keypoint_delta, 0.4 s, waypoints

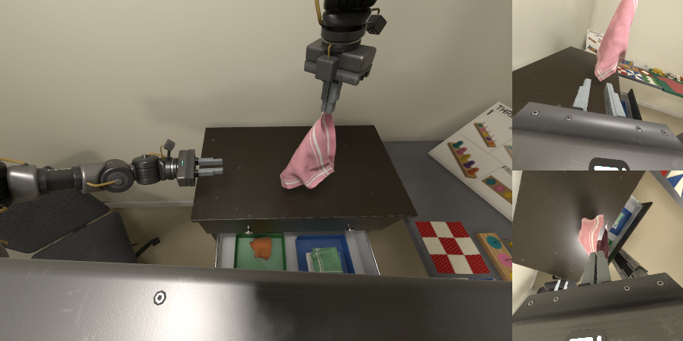R 160 288 356, 11 99 -11, 70 -16 -70, 2. L -118 515 350, 98 13 14, 15 -5 -99, 26. Base. Camera 1050, 0 84 54, 100 0 0

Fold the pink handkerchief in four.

R478493477499499501493501508 L511504499500494497501490498 B500500500
